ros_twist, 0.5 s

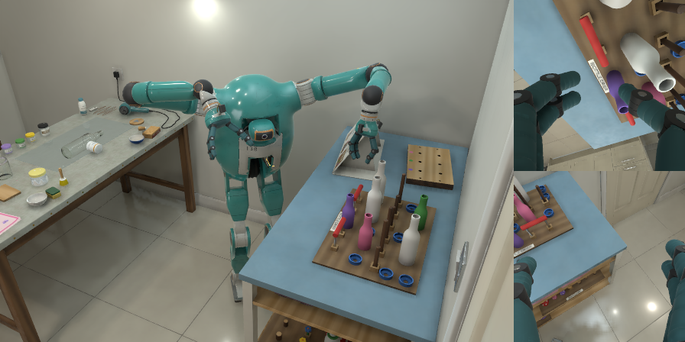R 532 -201 349, 72 27 -64, 35 -94 0, 126, tips 0 -75 146, 12 74 147, -12 74 147. L 516 293 235, 13 -11 -99, 92 39 7, 38, tips 0 28 146, 12 -27 147, -12 -27 147. Base. Camera 1815 -419 1037, -83 20 -51, 24 97 -1

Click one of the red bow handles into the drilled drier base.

right_twist: {linear: {x: 0.000, y: 0.000, z: -0.001}, angular: {x: 0.00, y: 0.00, z: 0.00}}
right_gripper: {position: 0.126}
right_thumb: {thumb_x: 0.000, thumb_y: 0.000, thumb_z: 0.000}
right_index: {index_x: 0.000, index_y: 0.000, index_z: 0.000}
right_middle: {middle_x: 0.000, middle_y: 0.000, middle_z: 0.000}
left_twist: {linear: {x: 0.001, y: 0.002, z: -0.049}, angular: {x: -0.16, y: 0.06, z: 0.85}}
left_gripper: {position: 0.039}
left_thumb: {thumb_x: 0.000, thumb_y: 0.000, thumb_z: 0.000}
left_index: {index_x: 0.000, index_y: 0.000, index_z: 0.000}
left_middle: {middle_x: 0.000, middle_y: 0.000, middle_z: 0.000}
cmd_vel: {linear: {x: 0.000, y: 0.000}, angular: {z: 0.000}}
